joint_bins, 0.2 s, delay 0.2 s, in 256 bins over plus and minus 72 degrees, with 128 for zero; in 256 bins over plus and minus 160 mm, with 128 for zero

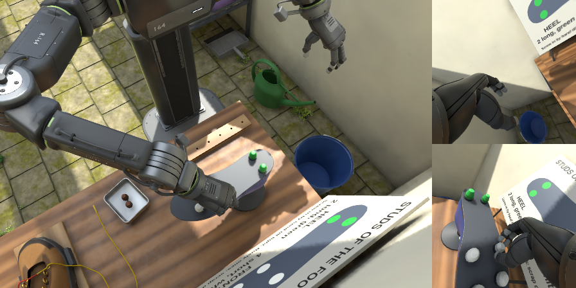R joints 104 45 -112 90 103 -43 -5, 591 -163 196, -1 -2 -100, 70 71 -3, 19, tips 12 24 104, 21 56 105, 5 54 104, -8 34 50, -18 34 44. L joints 139 53 -127 133 76 -76 96, 449 206 286, 0 0 -100, -95 -32 0, 53, tips 13 -7 104, 20 -72 106, 5 -72 105, -8 -34 55, -18 -33 50. Torso joints 700. Base. Camera 762 -246 864, -39 20 -90, 52 86 -4

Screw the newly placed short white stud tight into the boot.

125 120 132 113 135 110 100 46 128 128 128 128 130 128 128 127 128 128 128 128 128 128 128 128 128 128 128 128 128 128 167 128 128 128 128 128 128 128 128 128 128 128 128 128 128 128 128 128 128 128
